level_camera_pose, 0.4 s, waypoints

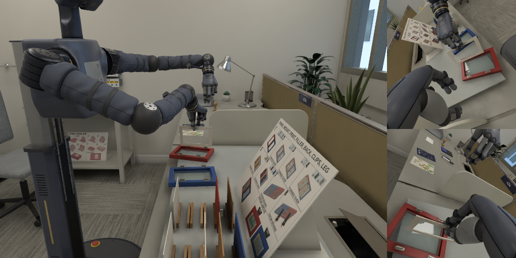R 1 356 1207, 2 99 16, 41 -15 90, 0, tips 14 40 125, 24 50 125, 6 54 125, -10 43 56, -22 42 51. L 65 275 1437, 0 100 0, -5 0 100, 32, tips 15 -23 124, 24 -70 125, 7 -71 126, -10 -40 66, -21 -39 59. Base. Camera 541, 0 29 96, 100 1 0
R500589552502599516541485590000t500500500i500500500m500500500r500500500l500500500 L516569609500600500495500600032t500500500i500500500m500500500r500500500l500500500 B500500500

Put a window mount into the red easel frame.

R501593568501599517530484594000t506524490i498493497m500491496 Li500501500
